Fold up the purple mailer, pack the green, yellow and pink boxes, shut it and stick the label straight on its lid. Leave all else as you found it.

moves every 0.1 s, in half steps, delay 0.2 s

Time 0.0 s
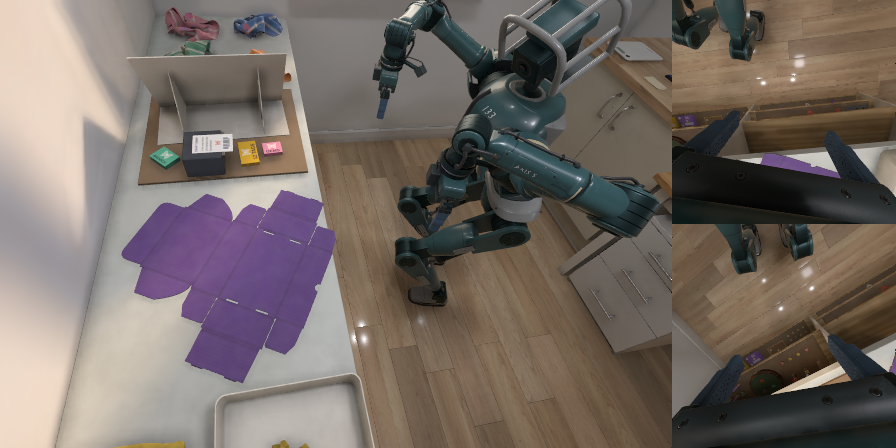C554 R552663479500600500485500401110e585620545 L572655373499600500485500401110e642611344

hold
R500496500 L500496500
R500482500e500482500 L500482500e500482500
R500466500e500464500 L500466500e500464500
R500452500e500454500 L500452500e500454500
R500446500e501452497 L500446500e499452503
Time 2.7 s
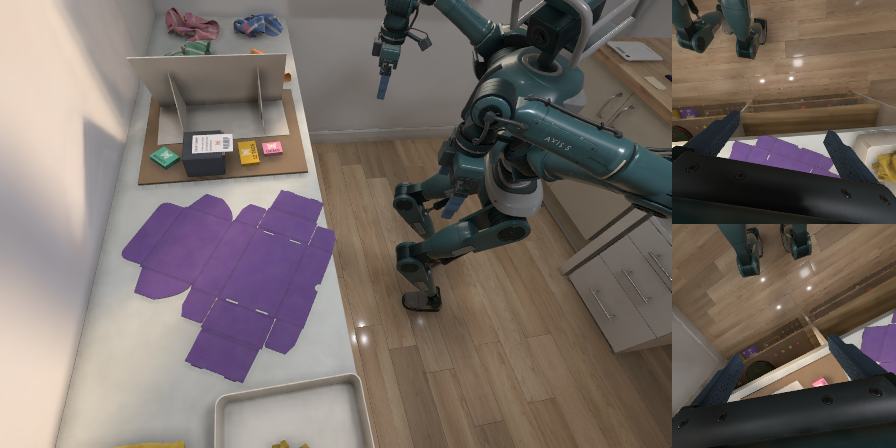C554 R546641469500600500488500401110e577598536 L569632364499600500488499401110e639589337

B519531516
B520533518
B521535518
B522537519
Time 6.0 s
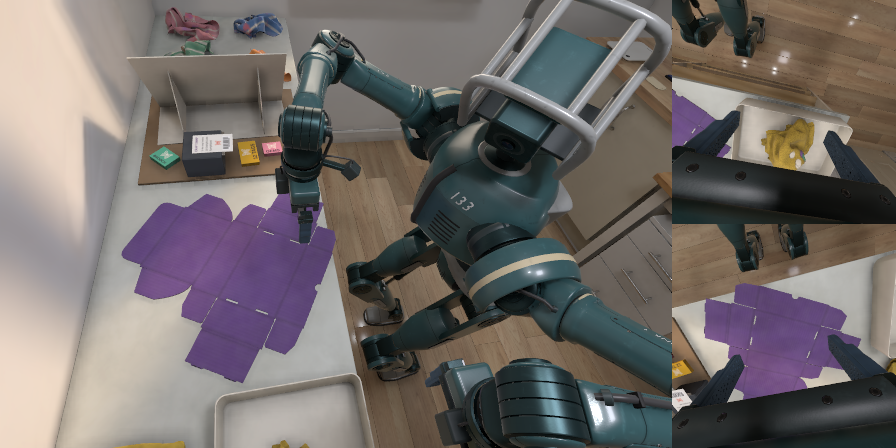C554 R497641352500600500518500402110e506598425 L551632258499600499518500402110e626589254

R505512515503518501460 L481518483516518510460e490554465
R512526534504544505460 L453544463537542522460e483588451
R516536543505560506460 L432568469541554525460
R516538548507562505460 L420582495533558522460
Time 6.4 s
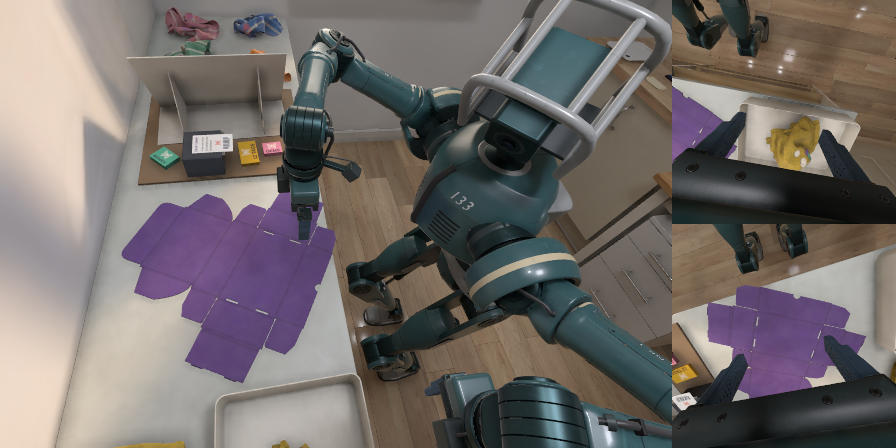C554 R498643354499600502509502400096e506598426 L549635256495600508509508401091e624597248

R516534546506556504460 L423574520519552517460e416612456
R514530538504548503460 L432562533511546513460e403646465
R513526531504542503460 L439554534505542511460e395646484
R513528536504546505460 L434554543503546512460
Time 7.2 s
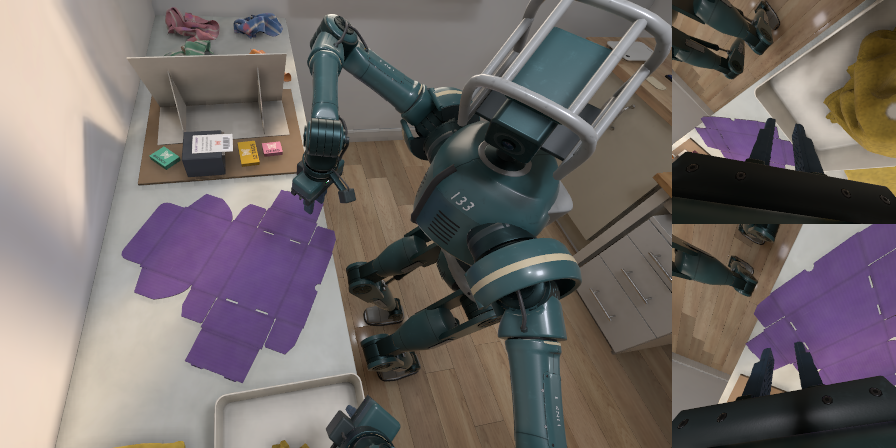C554 R504657372497599511435507424024e508597440 L517663266494593537435525428019e589647237

R521538548505562506500e509500529 L419546586478570515500
R519542549505564506500e509502527 L418542587469576515500e393500559
R518542547506564504500e508504525 L419536581461580517500e400482560
R519544544506564504500 L421530571452582516500e406472563
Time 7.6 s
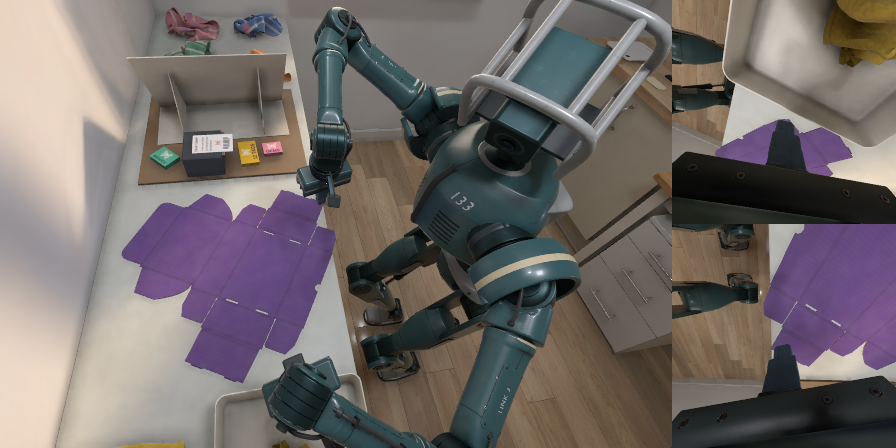C554 R508665383499599517408505462000e511596447 L500673284502597525406511467000e563657247

R517548540507564505500 L424524555445580515500e418468564
R516554537507560505500 L441530535453560514500e448470543
R512564530504552505500 L472552516473528509500e484484512
R508578521504538503500 L494572501489506505500e506494490
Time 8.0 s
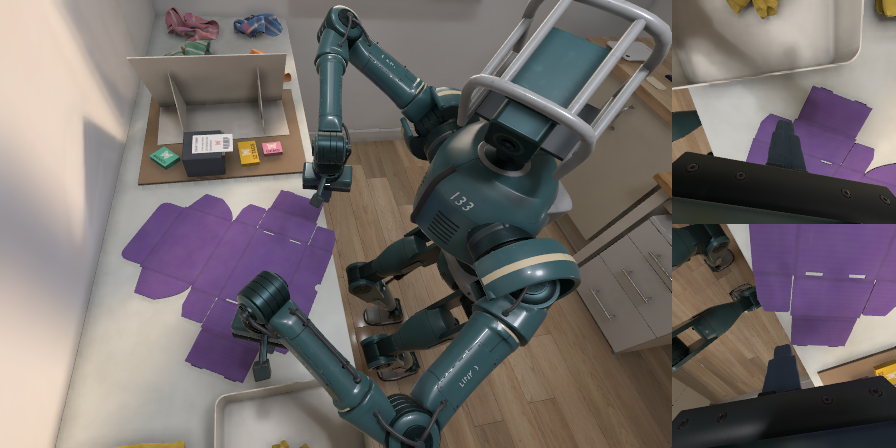C554 R512675392504598521400502509000e512597451 L483679297498599488403501524000e543652261

R502594508 L501578497495500503500e510500488
R500582500501504502500 L502560499e506506495
R499542498 L502530499e504506498
R500508500
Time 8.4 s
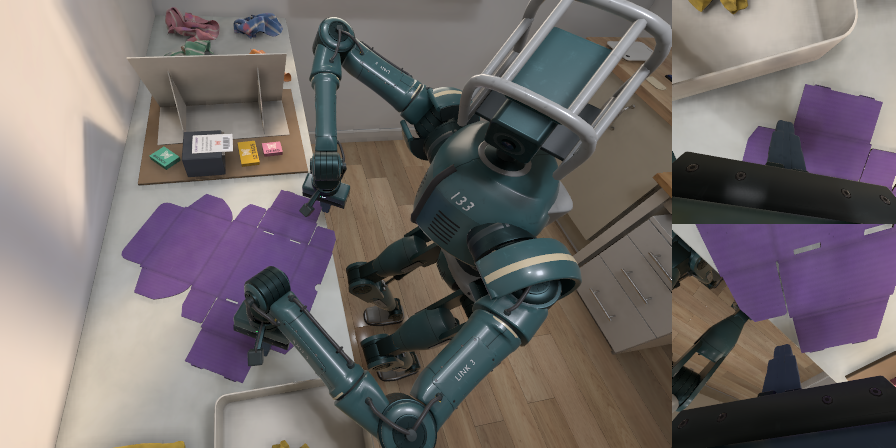C554 R513693395507597522405500530000e509604451 L481693298494597479405501531000e541650262

hold
L500500500
R501512497 L502514499
R506534495 L508538498
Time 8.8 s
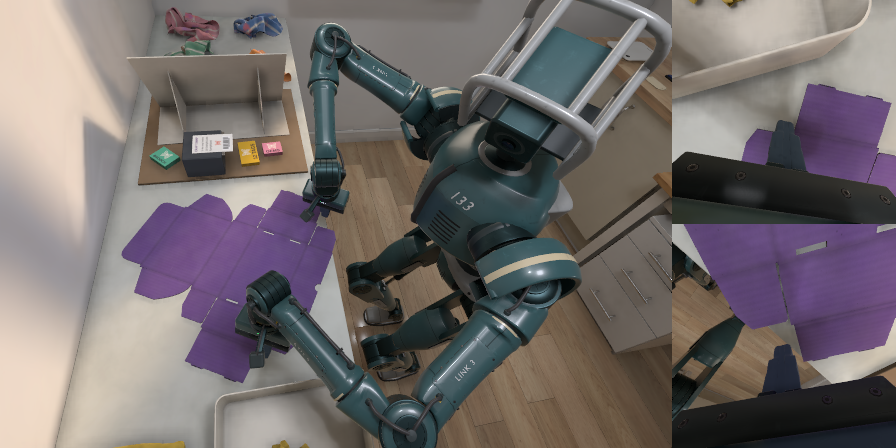C554 R513696396506597522405500530000e507606450 L481695298493598479405500531000e542650261

R508546494 L510550497
R505540496 L505542497
R502524499 L500524500
L500510500
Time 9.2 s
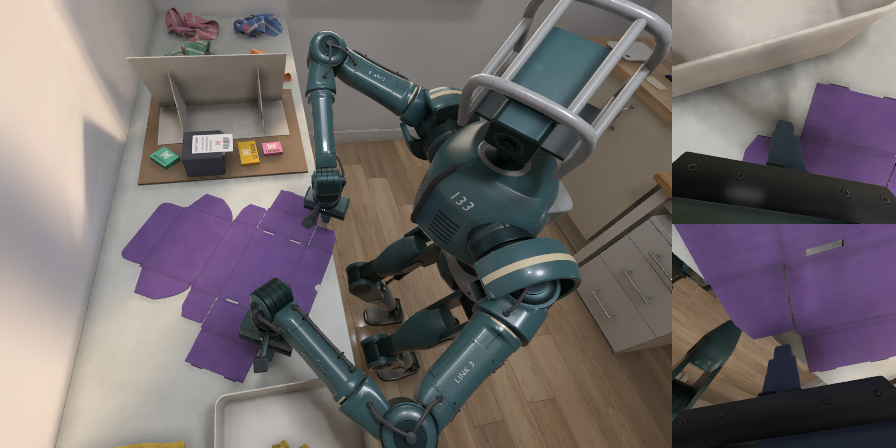C554 R514701395507597522405500530000e505610447 L483702297494598479405501530000e543653261

hold
hold
Le498490496
L501510502e493470495
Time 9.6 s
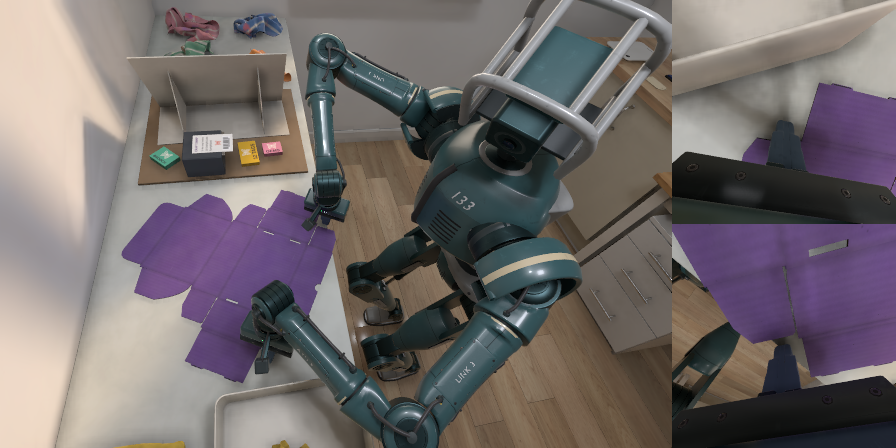C554 R514703395506597522405499530000e505611447 L483704297493597479405500530000e544654261

Le493452490
Le490444494
L501512502e491444495
Le489444501
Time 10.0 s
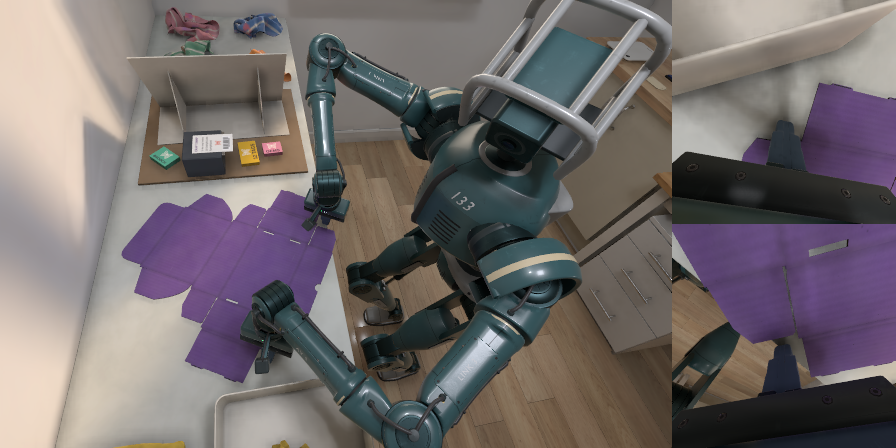C554 R514703395506597522405499530000e505611447 L483704297493597479405500530000e543648259

Le487446506
Le488448508
Re498504496 L504512503e488448512
L504514503499500498500e486448518
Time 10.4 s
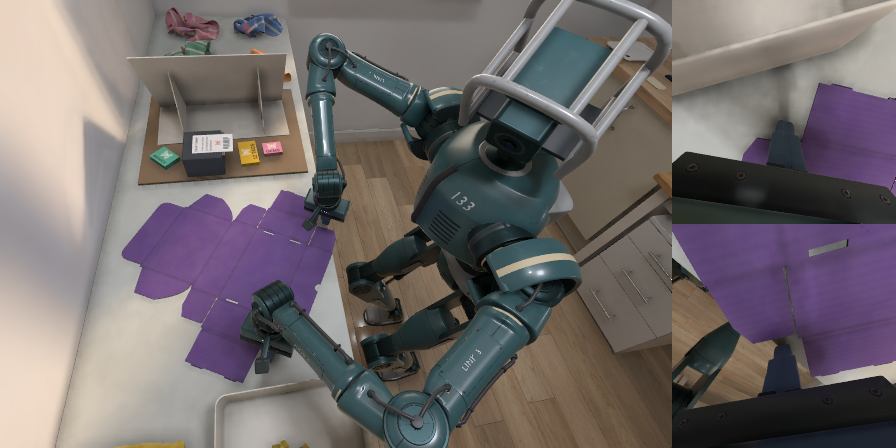C554 R514703395506597522405499530000e505611447 L482703297493597479405499530000e541636259

Le489446519
L504514503501500497500e487448524
Le493464517
hold
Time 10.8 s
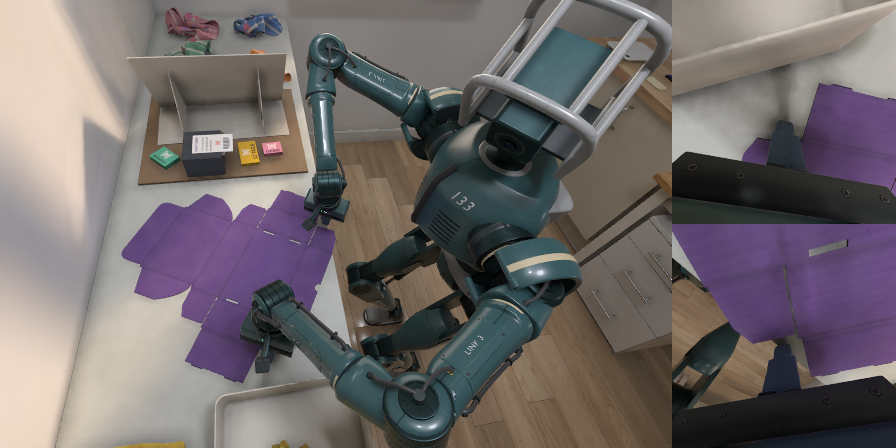C554 R514703395506597522405499530000e505611447 L482703297492597478405499530000e538624262

hold
hold
R495506485 L510510515
R491504471 L513508527
R486504462 L517508534
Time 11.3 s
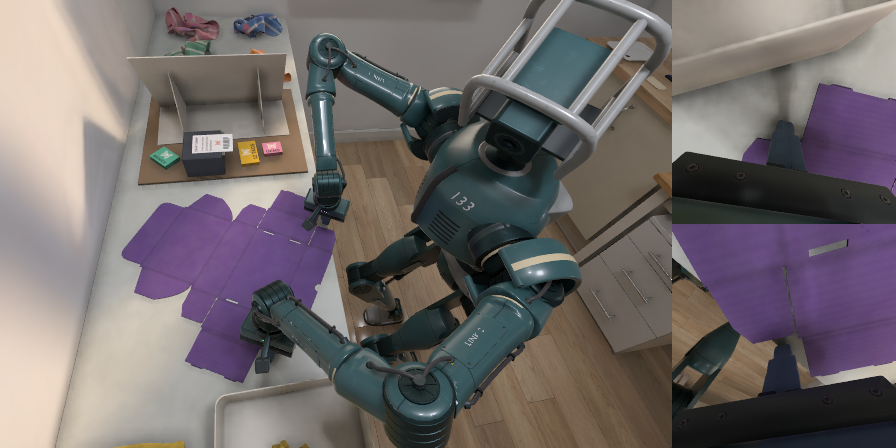C554 R514703395506597522405499530000e505611447 L482703297492597478405499530000e538619264

R488502470 L512506530
R491494478 L511498528
R491482478 L509486529
R490468474494500501500 L510474531504502498500
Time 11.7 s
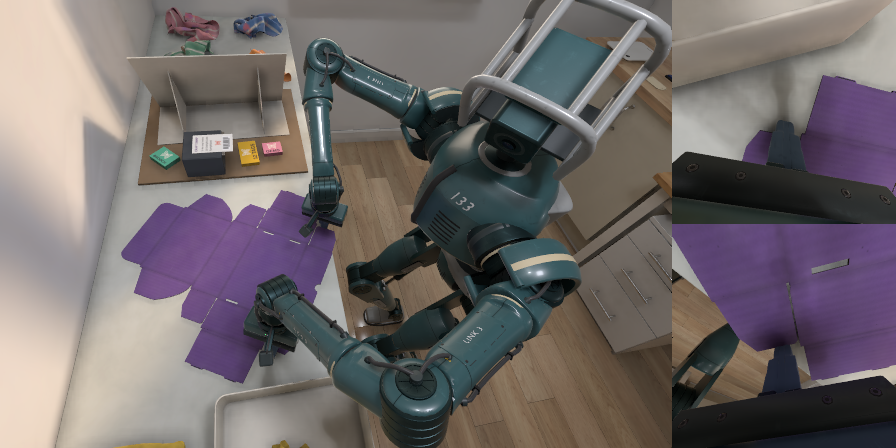C554 R513703391507597525405500530000e503611442 L483703299492597476404500529000e537618265

R490466474496500502500 L510470531502502499500
R491486482491500504500 L507492523507502497500
R495510494481500507500 L503514512517502494500
R497520504475500508500 L500526504525502492500
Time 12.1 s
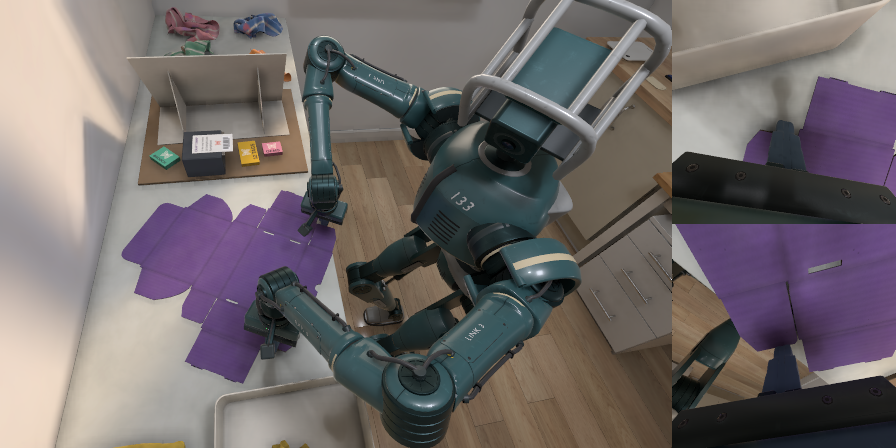C554 R513699391509596528405500530000e504609441 L484698300491596473404500529000e537616266

R499522507473500509500 L500526500529502491500e515522475
R499522503476500510500 L500524500527500491500
R498520496479500508500 L500520504522500494500
R496510487483500506500 L503512514517500494500
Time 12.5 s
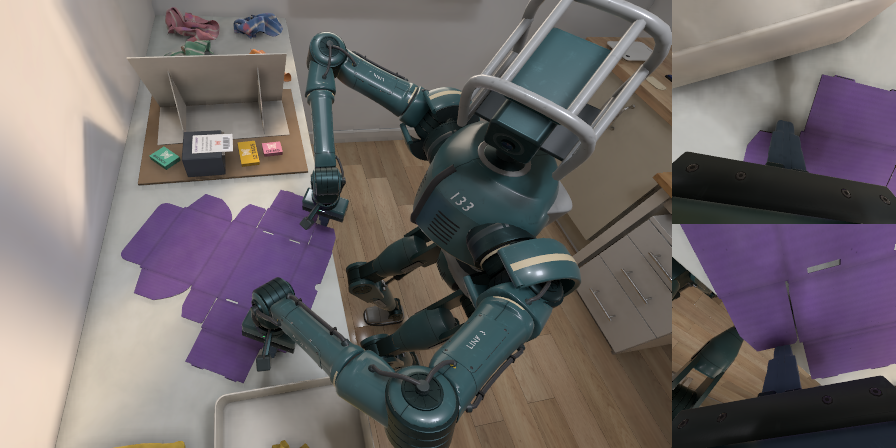C554 R513702392505599515405500530000e506611449 L484702300495599485405500530000e539619262

R494500478485500505500 L507502523514500493500
R491482473488500503500e504488505 L509484527
R491464473490498503500e507478501 L513466531
R488464484491492504500 L529468537506496499500
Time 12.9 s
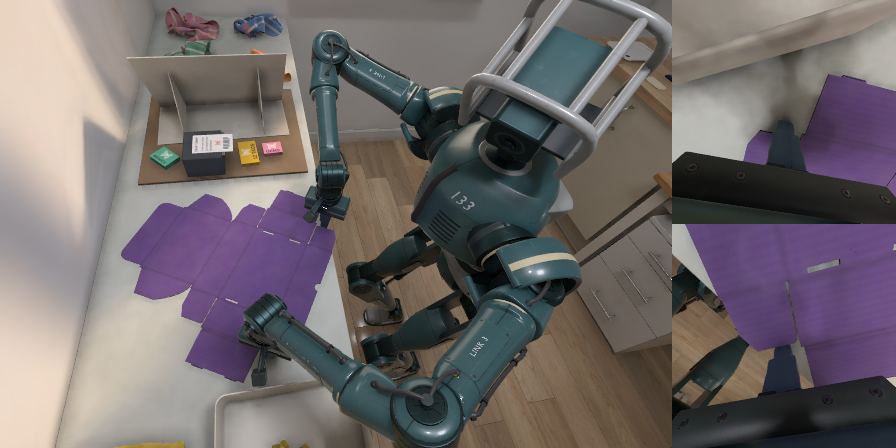C554 R513704392501600504405500530000e507613455 L484704300499600497404500529000e541622260

R487482500492486502500 L545490538507490497500
R486500518494482501500 L559510538507484497500
R484502526495478503500 L569512542505480497500e513494489
R483502528495474503500 L576510547505478496500e510490493
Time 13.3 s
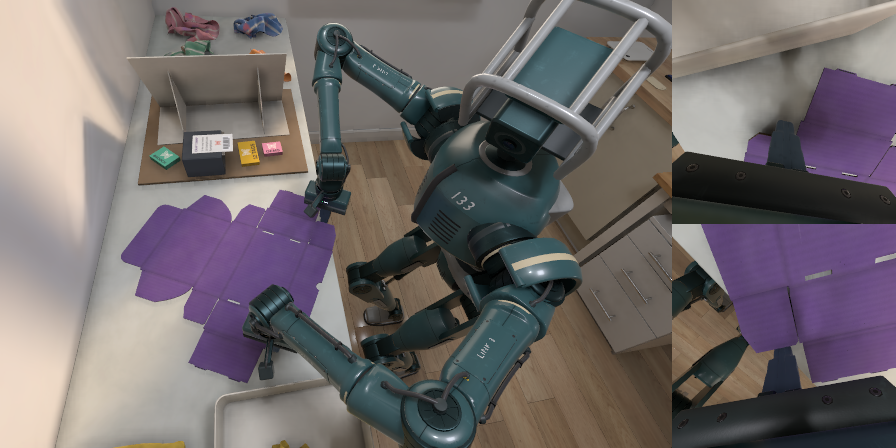C554 R513698392501600502403500526000e509610458 L487697302499600498403499525000e543619258

R483502528496472500500e524518544 L578510551505476496500e507490492
R483504528496472500500e523530547 L577510554505474497500
R482504527496474500500 L575510555505474497500
R482502522494474501500 L570510553505476497500
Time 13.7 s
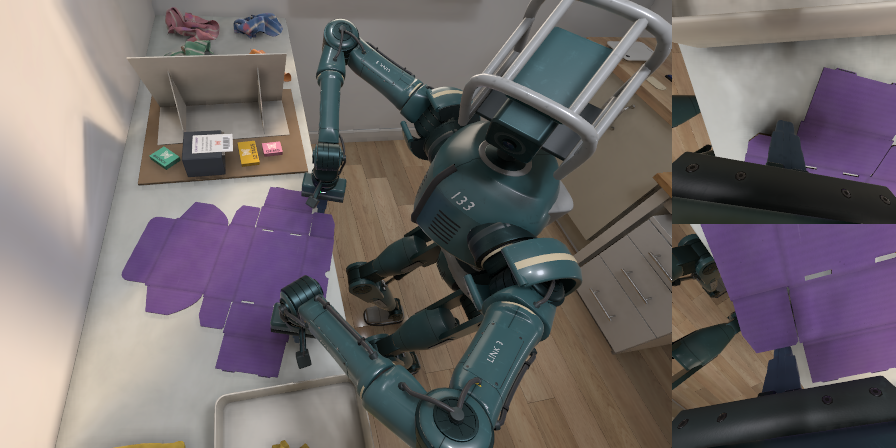C554 R510698399500600502401500511000e514611467 L499698307499600497401499511000e546616256

R485502519494476501500 L565508551507478497500
R486504513496478500500 L554506547505482497500
R490502507496482500500e511516513 L543504543506484499500
R497492495e506518508 L522494536
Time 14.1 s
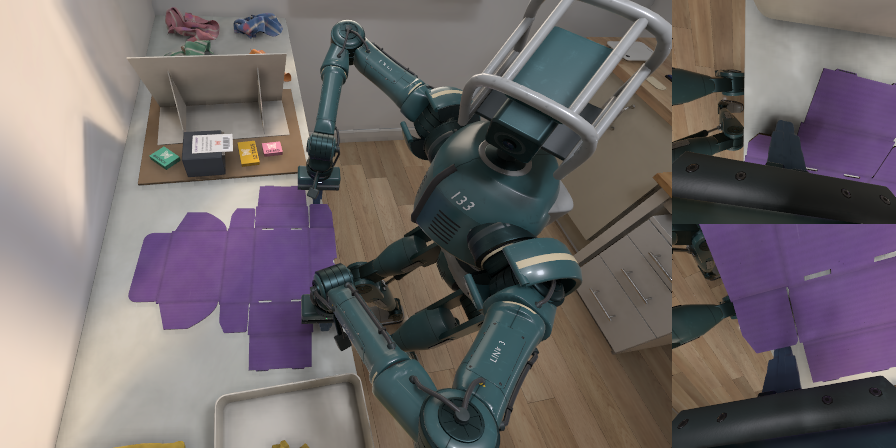C554 R506698407500600502400500491000e519615475 L514698316500600497401499490000e547615256

R504482485e502508504 L506482530506498499500
R506486484e497500495 L499486525
Re497500495
R502502495
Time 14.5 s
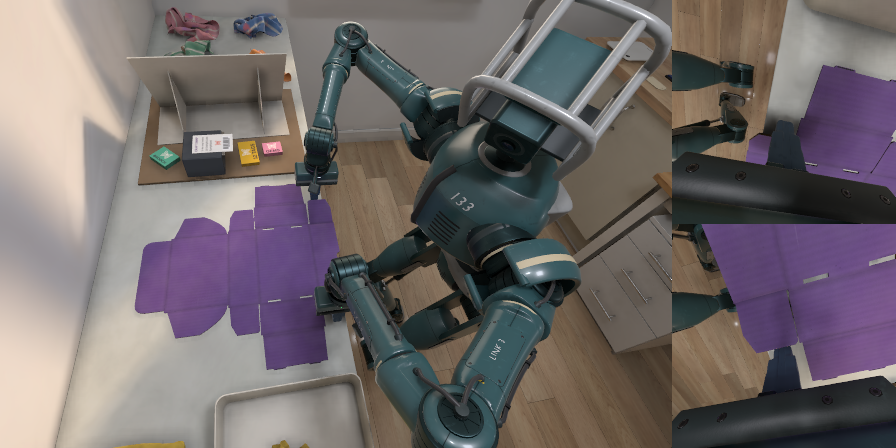C554 R505696409499600501401499483000e521617477 L519696321500600498402499482000e546614257

hold
hold
hold
R503490488 L497492508
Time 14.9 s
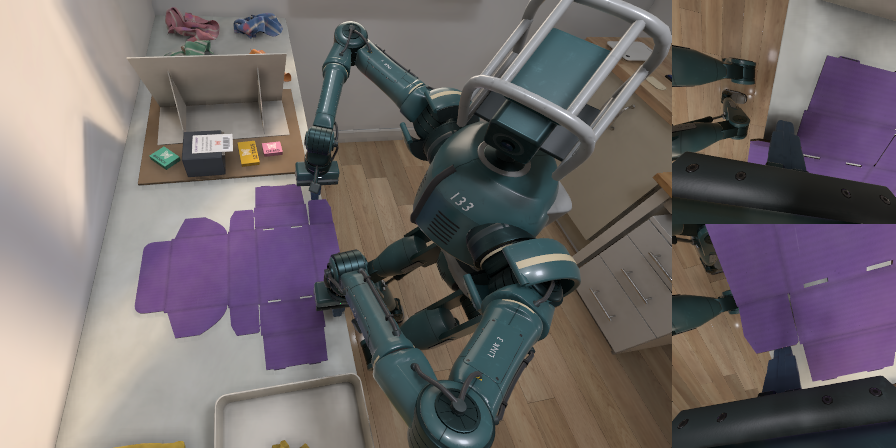C554 R505695408499600500401500483000e521616477 L519695323500600500402500483000e545614258

R503480479 L497482517
R505478473497498499500 L496478524503500501500
R505482473493498499500 L495482527507500501500
R504488471488500499500 L494488529510500502500e495494507
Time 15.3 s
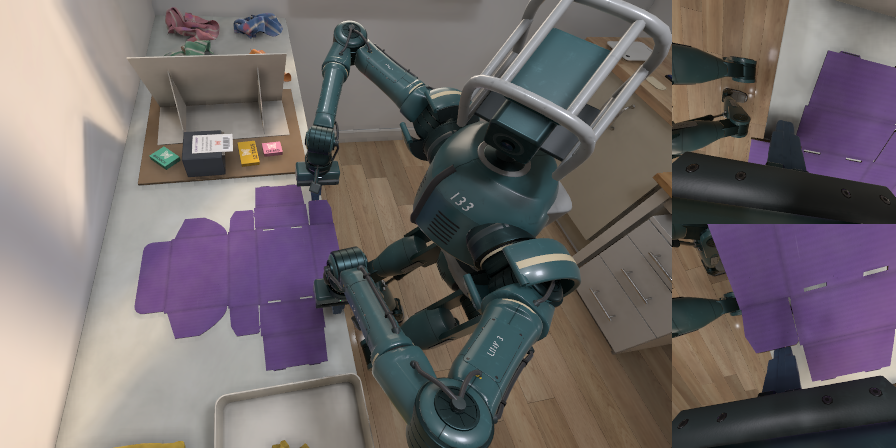C554 R505693405500600500401500483000e520615476 L519694324500600500402500483000e544613259

R504494467488500497500 L493494532512500503500e495496507
R506498462485500496500 L494496538515500504500
R507502454483500497500 L495502545519500502500
R510508451480500496500 L493508550521500501500
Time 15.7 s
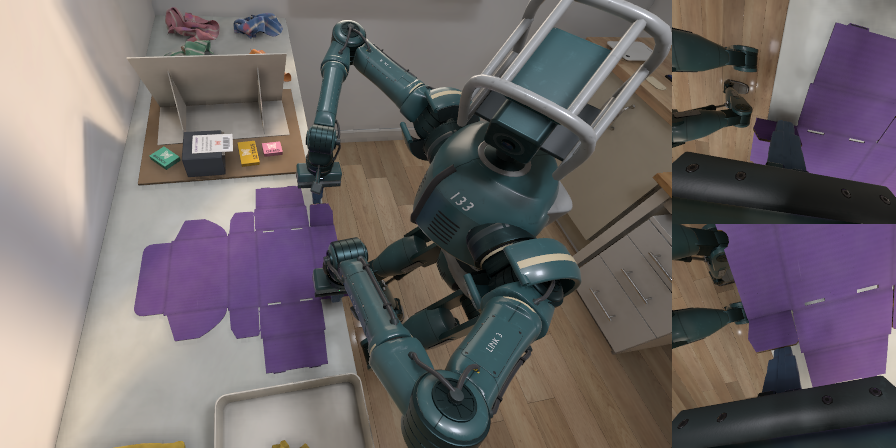C554 R506690399501600493402500482000e519615474 L518691331499600507402500483000e543612260

R508516447479500497500 L491514551521500503500
R507526450480500496500 L491524551518500505500
R507536454486500498500 L493536546514500502500
R506544466491500500500 L494544534509500500500
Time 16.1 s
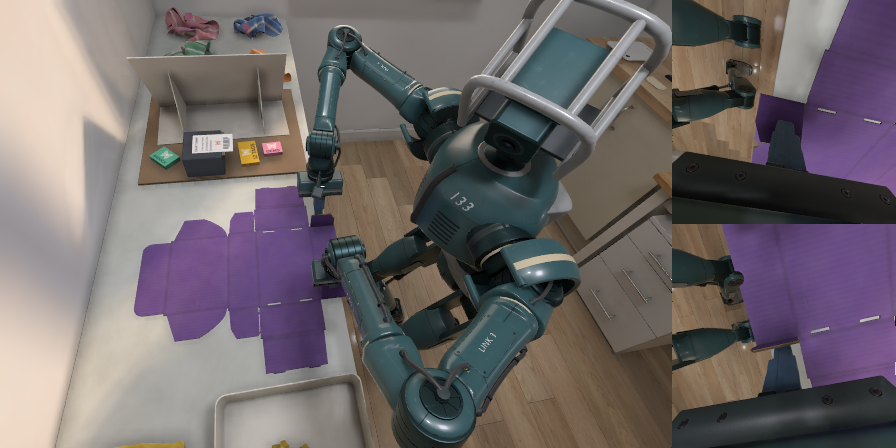C554 R508691391503598482402500482000e516618472 L516692339497598519402501483000e541616262

R503542479 L497540521
R499496503e503494501 L500496500e502492499
R496446524503500501500e524470526 L504446476498500501500e524464480
R494424547512500501500e534460533 L508426452488500499500e533450473
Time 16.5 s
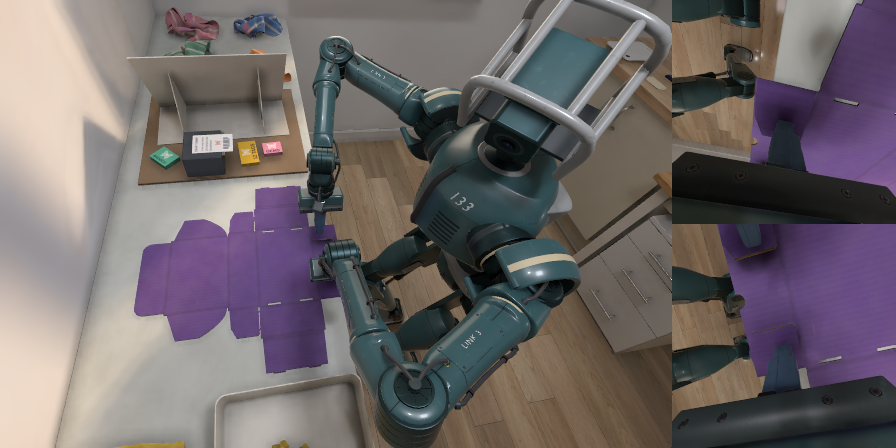C554 R510699382505596473402500482000e512623468 L515699348496596527401500483000e536622265

R490430562521500503500e532462529 L509432436479500497500
R479446575523500502500e534468528 L500448422476500496500
R464462577521500503500 L488464417479500497500
R438482559519500502500 L457482425480500496500
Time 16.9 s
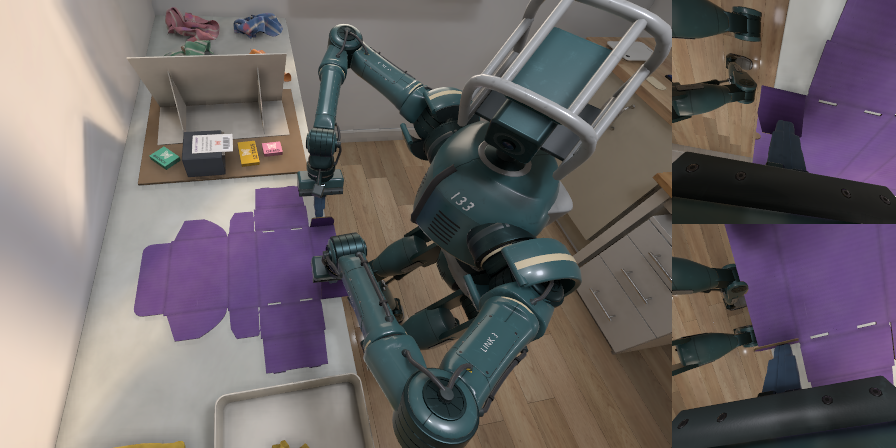C554 R508689389504598478402500483000e518615473 L516689341496597522402500483000e542613261

R415498535519500502500 L429498441480500496500
R400508522519500502500 L412510452480500496500e473498527
R400510518520500504500 L409512455483500497500e467500534
R402512514520500504500 L410510457483500497500e465506537
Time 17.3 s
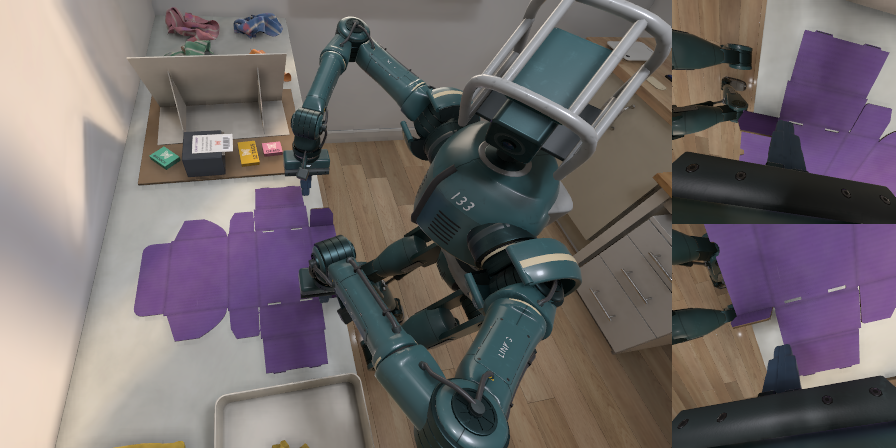C554 R495683402501600494402500483000e520613475 L508683324499600506402500482000e546610258

R402514514520500504500 L408514458481500498500e463508542
R403520511517500503500 L408522458481500498500
R406530512517500503500 L413532462481500498500
R415548508520500504500 L420548468481500498500
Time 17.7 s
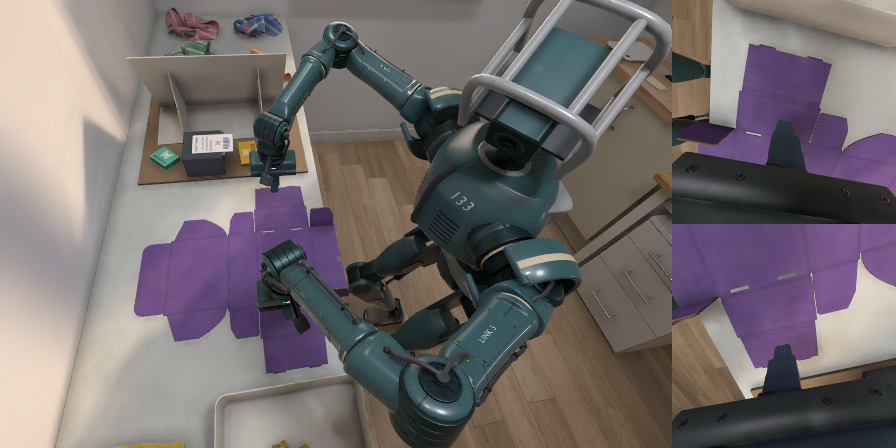C554 R474685405499600508402500483000e512612464 L490685314502600493402501482000e538611266

R427558506518500505500 L431558473482502500500
R457540503511500504500 L459542484487502502500
R483514502 L484516494
hold
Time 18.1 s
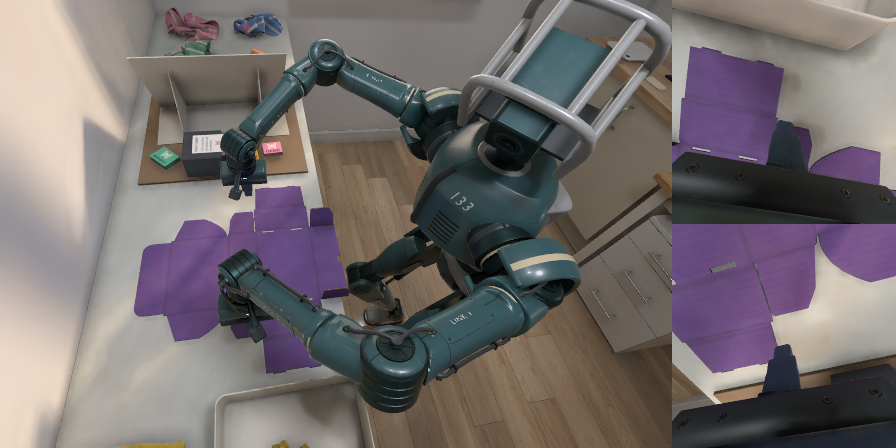C554 R458692406498598519401501483000e504618450 L475693307505598481402501482000e529618276

R502502499
R499506498 L499504498
R494518496500498500500 L496522491500498500500e497506504
R490532494 L493540486
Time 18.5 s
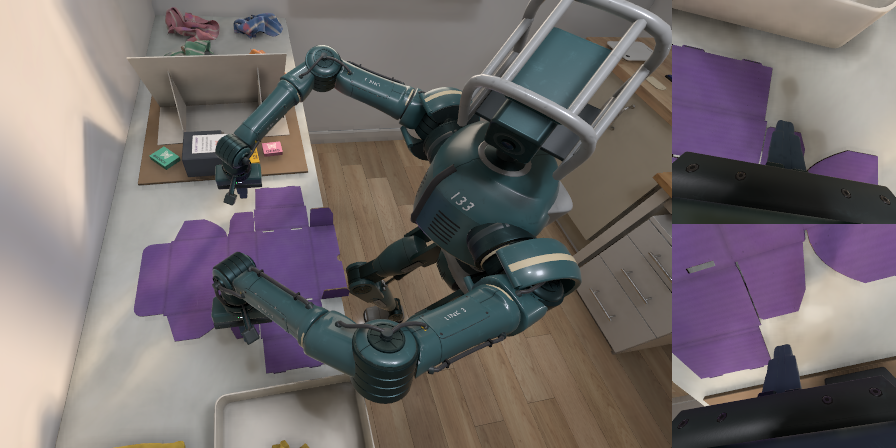C554 R454696407496597522401500483000e503619449 L471696306504597478401500483000e528620278

R492538493 L494540492
R497534495 L497528504
R503520488 L498514523
R504506480 L495508540
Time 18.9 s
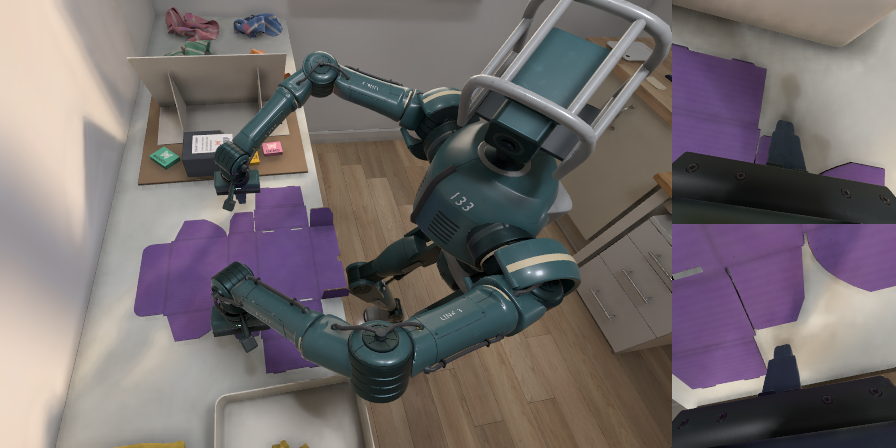C554 R453701405496597522402500482000e502622446 L470702304504597478402500482000e527623279

R504502476 L494508547
R503502479 L495506536502500499500
R503492483 L498498528
R502482481497498499500e500482491 L499488525
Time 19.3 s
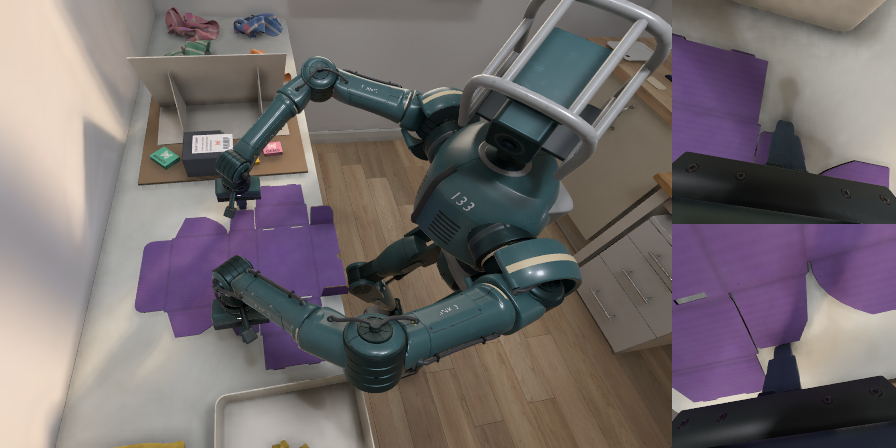C554 R454703403496597523402500482000e501623444 L469703308504597477402500482000e526624282

R504468476498498501500e499478489 L497474526502502499500
R506466475500498500500e500478487 L497468526500502500500
R504488485493498499500e501494502 L500486518507502501500
R501512497486498498500 L501510506517502503500
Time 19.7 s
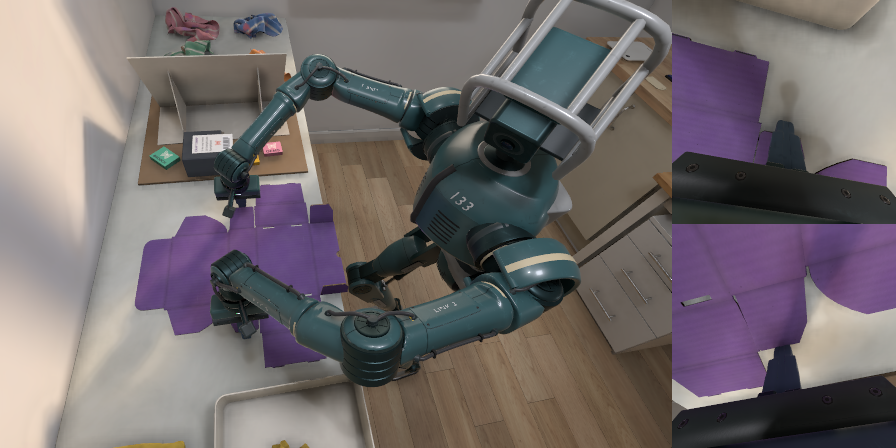C554 R453700403495597526402500483000e501621443 L469701309505596474402500481000e525623284

R498524505479498497500 L504522498522502505500
R498522510475500494500 L504522494524500504500
R501522506476500496500 L500520496524500504500
R500520500479500497500 L498520501521500503500e512512474
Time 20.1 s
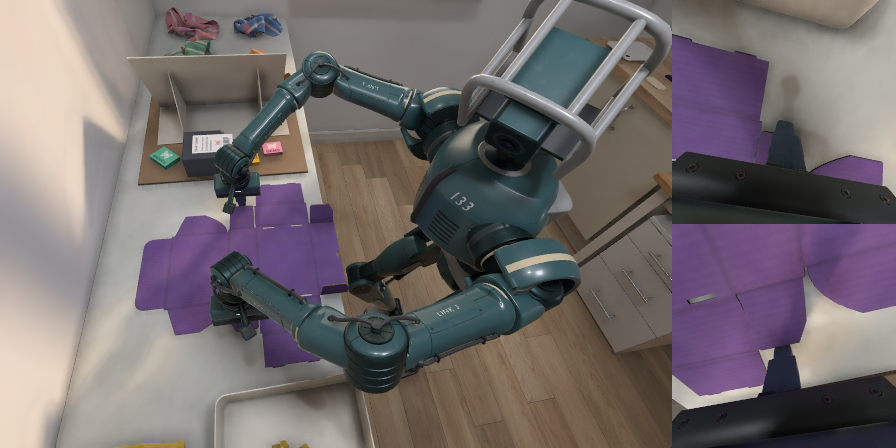C554 R453700403496598519402500482000e502621446 L469701309503598481402500482000e527623280

R503512488483500497500 L499510512519500502500
R502500481486500498500 L497502521514500502500
R503480479 L496484524510500502500
R504460476493498499500 L496464529
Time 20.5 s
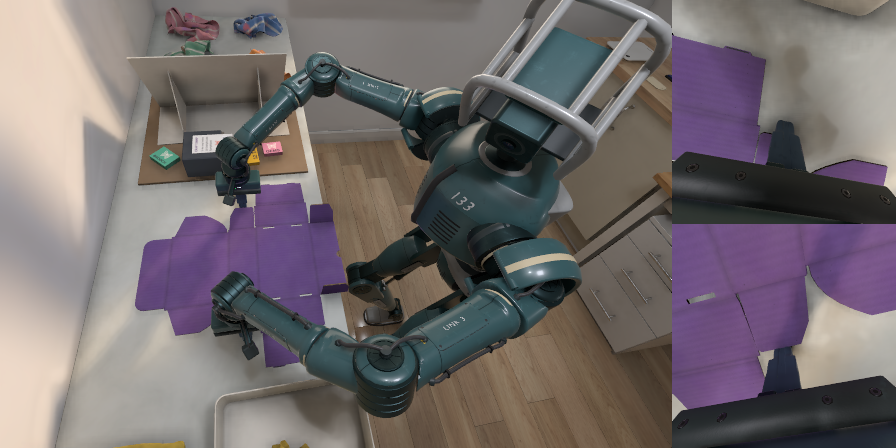C554 R454704403499600505402500482000e504625452 L469704309501600496402500482000e530625274

R505454469 L498456532
R507464468 L497462535504502500500
R507474468 L497474535
R506480471 L496480533
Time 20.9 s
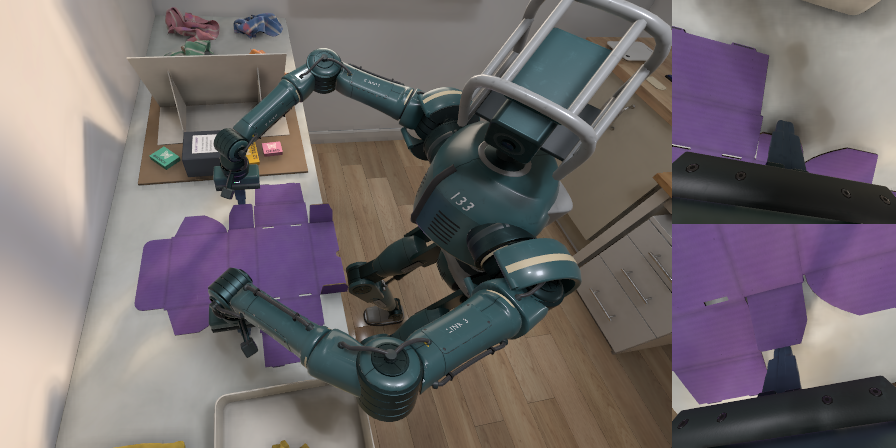C554 R454697401499600501402500482000e504622453 L469698311500600498402499481000e530623274

R503488483 L498488519
hold
hold
L501500502
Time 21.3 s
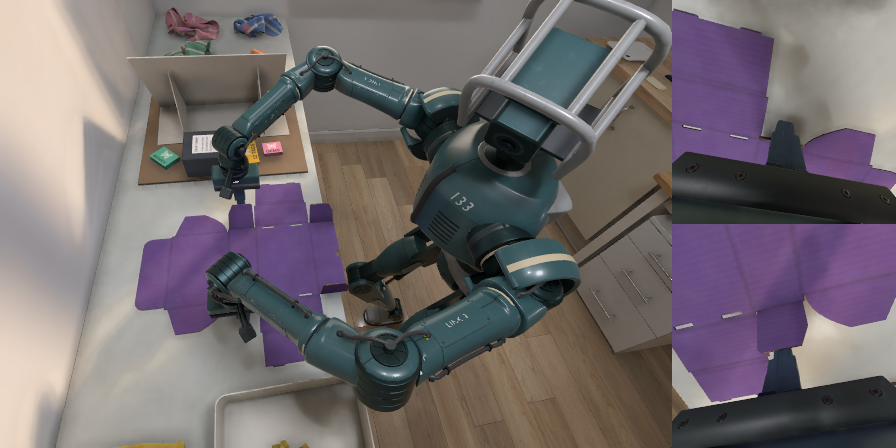C554 R455693396500600500402500481000e504620451 L468693316500600500402500482000e529621276

hold
hold
R501494488497500499500 L497494512503500501500
R504488476493500499500 L496488524507500501500
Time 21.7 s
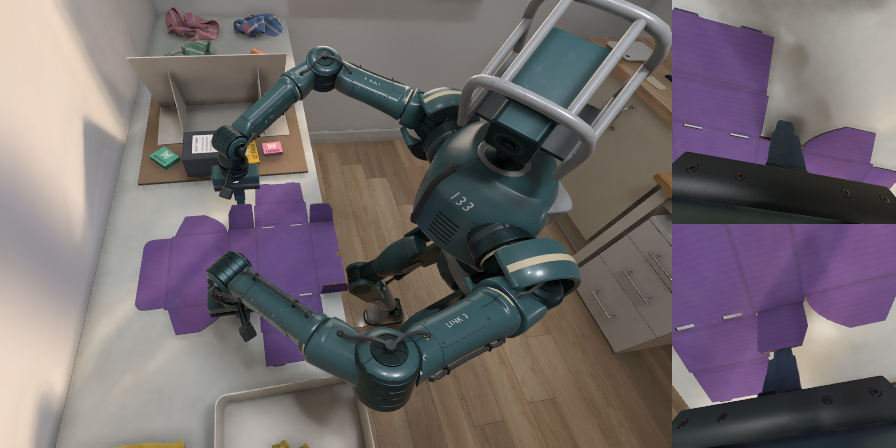C554 R455693396500600500402500481000e504620451 L468693316500600500402500482000e529621276

R505488469490500498500 L495488531510500502500e497492508
R506492466488500497500 L495494531512500503500
R506498462485500496500 L492496539517500503500
R508502456481500498500 L492502544519500502500
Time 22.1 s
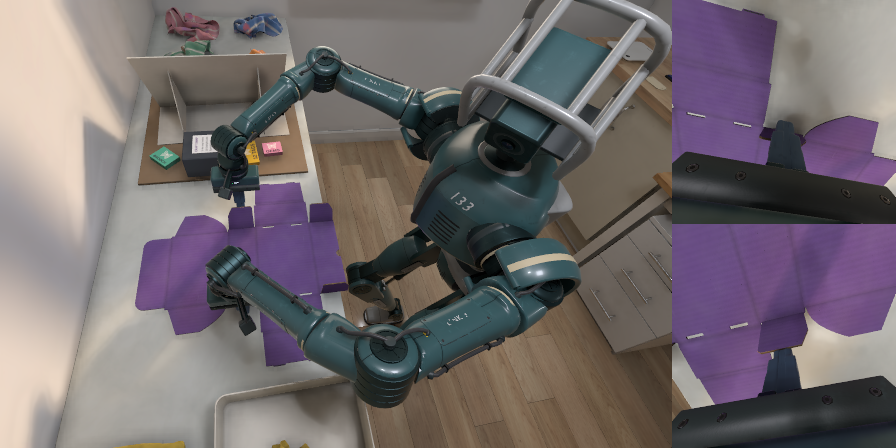C554 R456690391501600495402500482000e504620450 L467691321499600505402500482000e529621277

R508510452479500497500 L491508551520500504500
R509514449479500497500 L492514553520500504500
R509526449483500497500 L491524551519500502500
R507534454486500498500 L492534544514500502500
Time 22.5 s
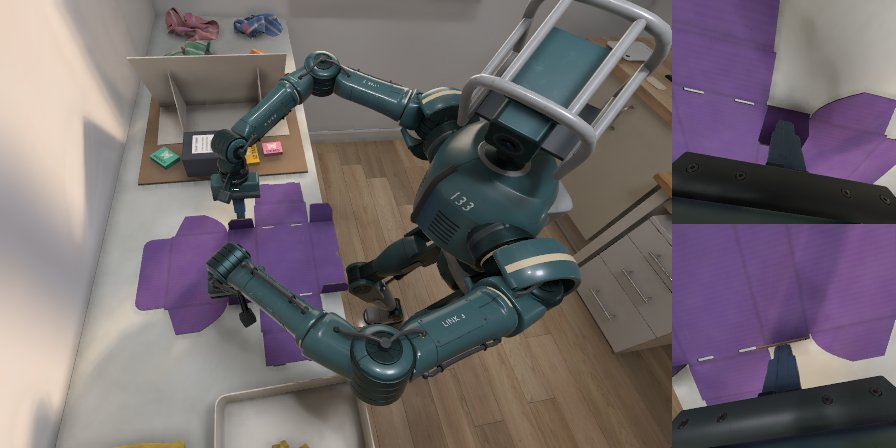C554 R457691382504598481402500482000e503623449 L465692331496598519402500482000e528623278

R506546466e493522481 L494544534e489526519
R503540479 L495540522503500501500e493518517
R500496500 L499496498e503496496
R496446524 L504448476e511472477
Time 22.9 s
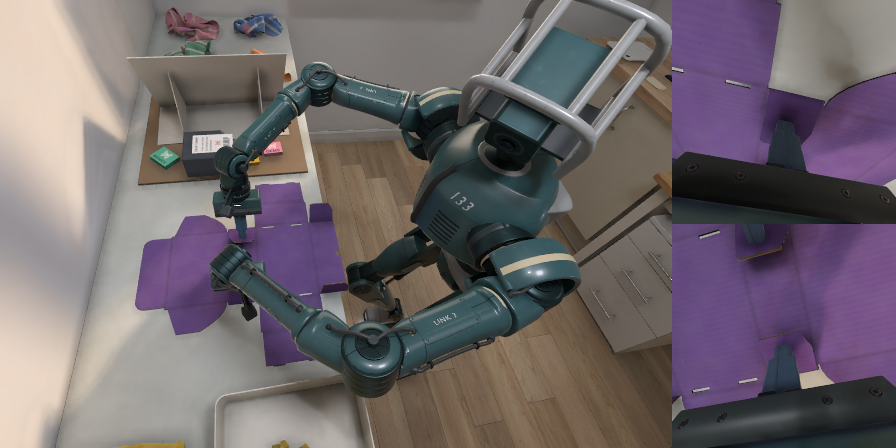C554 R459699373505596473402500481000e502628446 L464699339495596526402500482000e526630281

R492424548510500502500 L508424452488500499500e515452475
R489428565521500503500 L513430436479500497500e512444483
R492448584526500503500 L520448417475500494500
R497462599524500504500 L527464405476500496500
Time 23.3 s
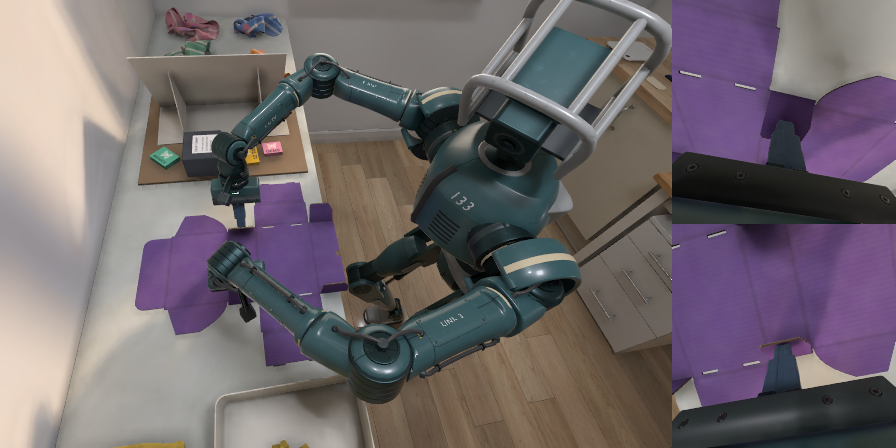C554 R458689380504597478402500481000e503624449 L465689333496597522402500482000e527625278

R509484607522500505500 L541484402478500495500
R521500608521500503500 L554500405478500495500e541476447
R528510609523500502500 L563510405478500495500e546478444
R532514607523500502500 L566514408478500495500e547486446
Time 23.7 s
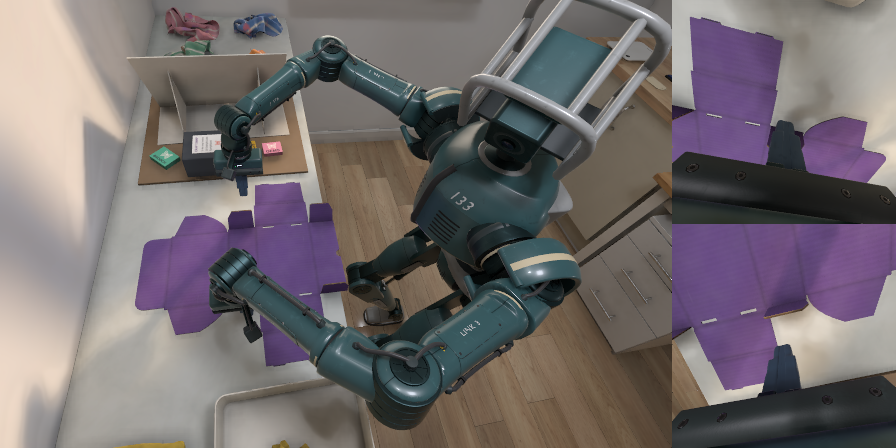C554 R458683401500600494402499482000e507617457 L472683313499600506402500482000e533617270

R539522603521500503500 L570522415478500495500e547492450
R546532591521500503500 L572532428479500497500e543498457
R556550569524502504500 L575548453479500497500e530504470
R559558545521500503500 L573558476480500496500
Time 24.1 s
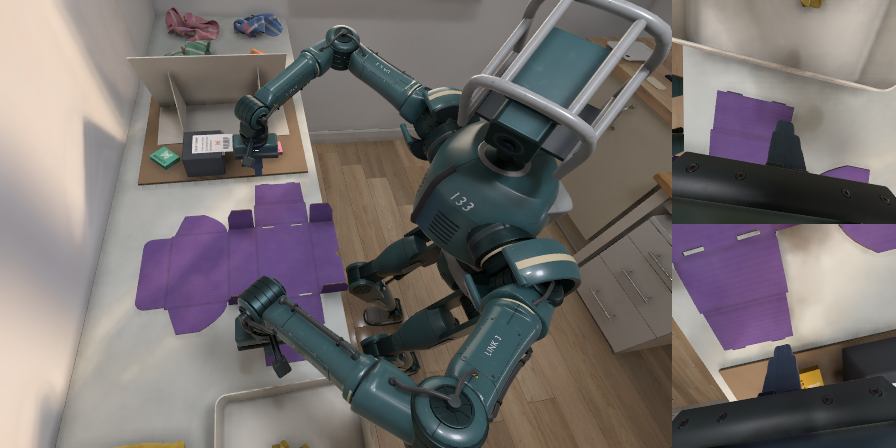C554 R465687423498599510402500481000e515616470 L487687295502599490402500482000e544614259

R540542523513500500500 L545542492487500495500
R515516508504500500500 L517516498
hold
L501500502500500500500
